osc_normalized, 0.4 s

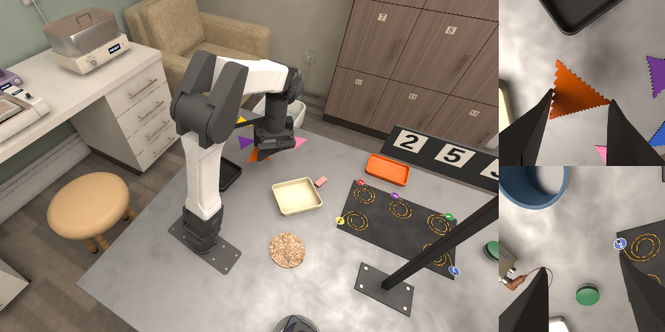R 307 -299 127, -1 1 -100, -4 100 1, 75. L 350 331 69, 0 -1 -100, 73 68 0, 59. Camera -98 44 640, 52 37 -77, 58 -82 0

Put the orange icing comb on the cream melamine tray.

[0.000, 0.000, 0.000, 0.000, 0.000, 0.000, -1.00, -0.105, -0.519, -0.007, 0.000, 0.001, 0.097, -0.53]
